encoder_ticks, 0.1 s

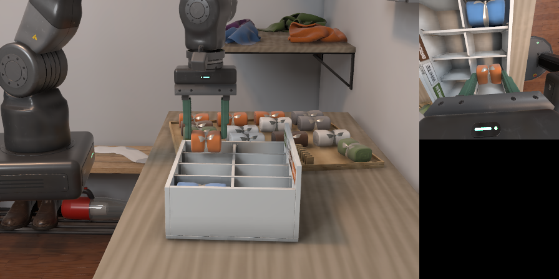R joints 26 31 95 0 53 69, 429 -253 140, 1 0 -100, -100 10 -1, 55. Torso joints 425. Base. Camera 363 -1267 419, 7 96 -28, 100 -7 0
2345,2406,3131,2051,2651,2837,55,425,0,0,2048

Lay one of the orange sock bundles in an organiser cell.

2349,2410,3126,2050,2655,2849,47,425,0,0,2048
